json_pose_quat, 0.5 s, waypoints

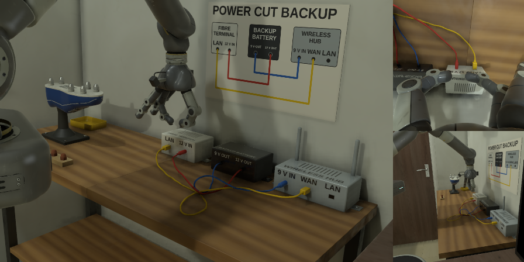R 609 364 118, 2 0 -100, -31 95 -1, 27, tips 0 -26 158, 30 125 157, 0 24 160, -30 125 157. Base. Camera 32 -680 437, 51 82 -27, 86 -52 3
{"arm": {"position": [0.609, 0.364, 0.118], "rotation": [0.012, -0.157, 0.988, -0.001], "gripper": 0.027, "thumb": [0.000, -0.026, 0.158], "index": [0.030, 0.125, 0.157], "middle": [0.000, 0.024, 0.160], "ring": [-0.030, 0.125, 0.157]}, "base": [0.000, 0.000, 0.000]}

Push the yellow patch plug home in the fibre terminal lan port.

{"arm": {"position": [0.596, 0.422, 0.068], "rotation": [0.024, -0.160, 0.987, 0.001], "gripper": 0.023, "thumb": [0.000, -0.025, 0.157], "middle": [0.000, 0.023, 0.159]}}
